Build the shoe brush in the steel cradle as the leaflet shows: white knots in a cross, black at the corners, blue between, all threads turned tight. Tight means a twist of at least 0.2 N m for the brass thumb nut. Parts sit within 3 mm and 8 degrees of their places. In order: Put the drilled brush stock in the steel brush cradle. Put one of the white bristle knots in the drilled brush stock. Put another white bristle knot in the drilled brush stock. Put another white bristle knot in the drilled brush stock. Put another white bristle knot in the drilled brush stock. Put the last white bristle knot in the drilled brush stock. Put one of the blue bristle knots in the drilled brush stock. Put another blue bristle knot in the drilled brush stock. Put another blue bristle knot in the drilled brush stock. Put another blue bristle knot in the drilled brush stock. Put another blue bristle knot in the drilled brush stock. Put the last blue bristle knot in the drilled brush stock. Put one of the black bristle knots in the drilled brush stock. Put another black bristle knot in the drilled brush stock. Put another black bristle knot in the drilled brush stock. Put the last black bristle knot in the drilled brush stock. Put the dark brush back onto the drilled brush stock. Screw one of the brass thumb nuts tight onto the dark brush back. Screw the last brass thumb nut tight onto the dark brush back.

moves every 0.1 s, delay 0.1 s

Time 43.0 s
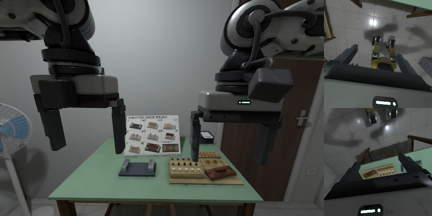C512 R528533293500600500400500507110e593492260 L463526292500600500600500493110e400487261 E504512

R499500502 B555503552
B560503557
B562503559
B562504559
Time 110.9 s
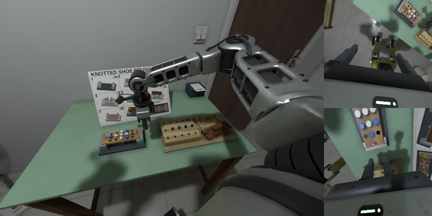C539 R481590333500600500481500598024e550514331 L430514263500600500585500552110e396476202 E469539

R555503524
R555503524
R554503524e544506482
R552504523e536505482
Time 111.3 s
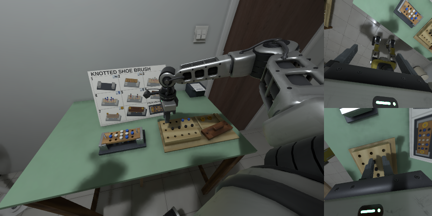C539 R502591342499600500481500598024e573518326 L430514263500600500585500552110e396476202 E469539

R542508519
R531512514
R516514507
R505514502
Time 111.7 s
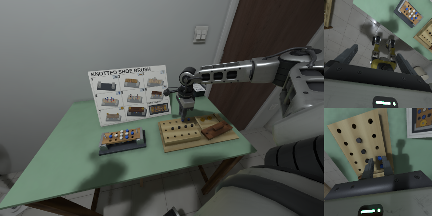C539 R524595352500600500481500598024e586521319 L430515263500600500585500552110e396476202 E469539

R500511500
R499507500
hold
R500501500
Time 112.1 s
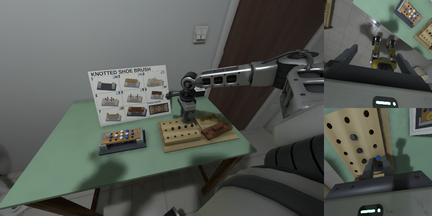C539 R525600353500600500481500598024e586522320 L430514263500600500585500552110e396476202 E469539

hold
hold
R500506500
R500510500500500500475
R500507500
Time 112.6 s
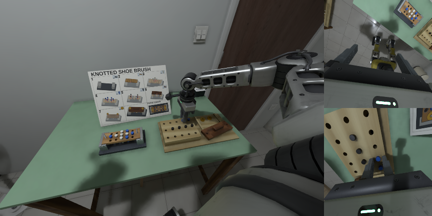C539 R525601353500600500481500598024e585523320 L430514263500600500585500552110e396476202 E469539

hold
hold
R500500500
R500481500
R497461499
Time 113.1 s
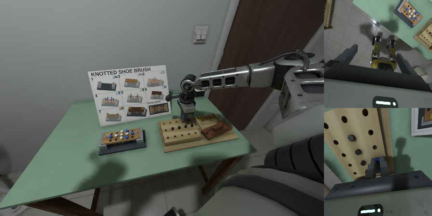C539 R525602353500600500481500598012e585523320 L430515263500600500585500552110e396476202 E469539

R482462494
R465475490e479486512
R451487487e466484518
R444493484e456486520
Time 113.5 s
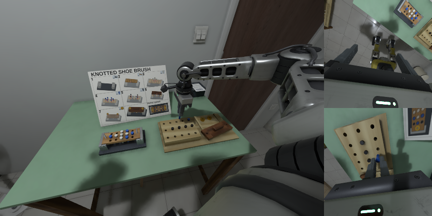C539 R517588350500600500481500598012e582519321 L430514263500600500585500552110e396476202 E469539

R441496483e452489518
R440497483
R440497482
R441496482
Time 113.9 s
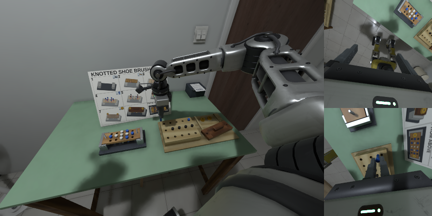C539 R495586344501600500481500598012e561514329 L430515263500600500585500552110e396476202 E469539

R441496483
R441496483e444497498
R441496483e444498493
R444497484e447502490
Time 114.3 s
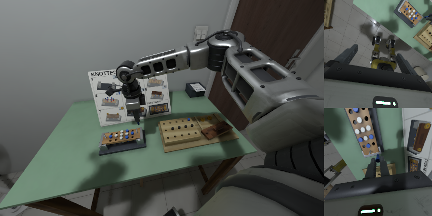C539 R466584335501600500481500598012e536512331 L430515263500600500585500552110e396476202 E469539

R454502486
R466507490
R481512496
R494513500
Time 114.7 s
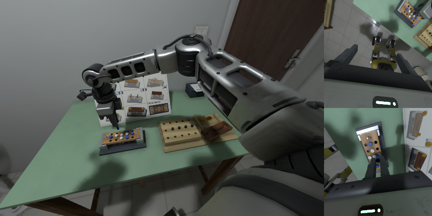C539 R445585329501600500481500598012e516515326 L430515263500600500585500552110e396476202 E469539

R501511501
R501507500
R500503500
hold
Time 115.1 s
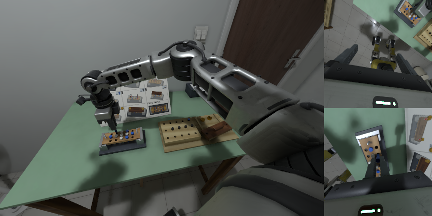C539 R444589329500600500481500598012e514518326 L430515263500600500585500552110e396476202 E469539

hold
R501503500
R500507500
R500514500
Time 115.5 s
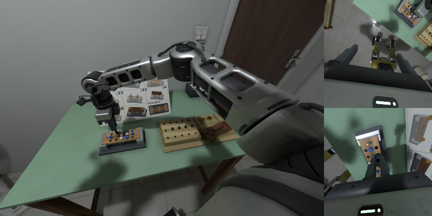C539 R444591329500600500481500598012e514518326 L430515263500600500585500552110e396476202 E469539

R500519500
R500515500
R500507500500500500513
R500502500
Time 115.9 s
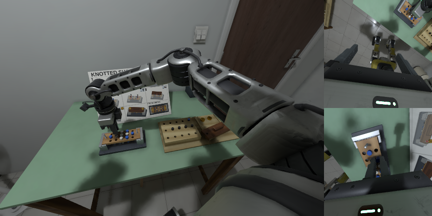C539 R444597329500600500481500598012e513521326 L430515263500600500585500552110e396476202 E469539

R500501500
hold
hold
hold
R506488502
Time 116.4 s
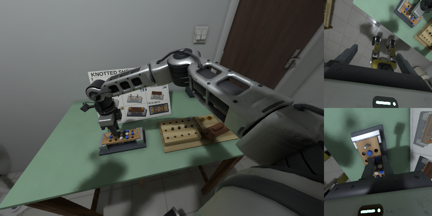C539 R444597329500600500481500598025e513522326 L430515263500600500585500552110e396476202 E469539

R516477505
R533481509
R548492514
R557499517500500500500e555491510
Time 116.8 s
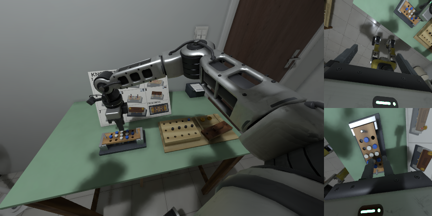C539 R454591332500600500481500598025e521517329 L430515263500600500585500552110e396476202 E469539

R561501517e558494506
R562502517e558499502
R562502517e558501497
R562502517e557502492
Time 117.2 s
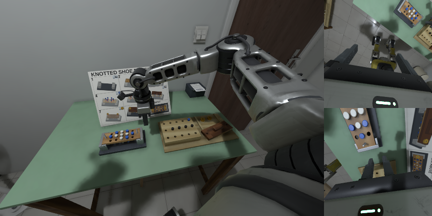C539 R481591339499600500481499598025e547515332 L430515263500600500585500552110e396476202 E469539

R562503517e554505488
R561502518e552506484
R561502518
R561502517
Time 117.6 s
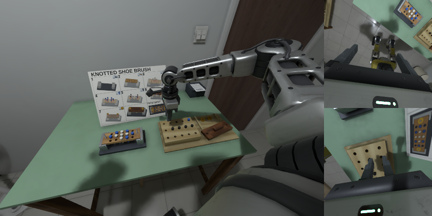C539 R508591347499600500481500598025e572517326 L430515263500600500585500552110e396476202 E469539

R558503516
R548508513
R535513509
R518515506
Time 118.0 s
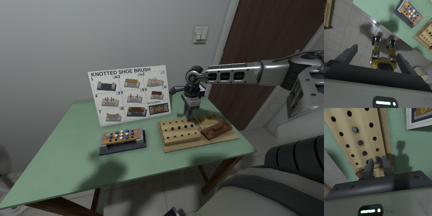C539 R531594353499600500481500598025e590522317 L430515263500600500585500552110e396476202 E469539

R505514502
R500511500
R499507500
hold
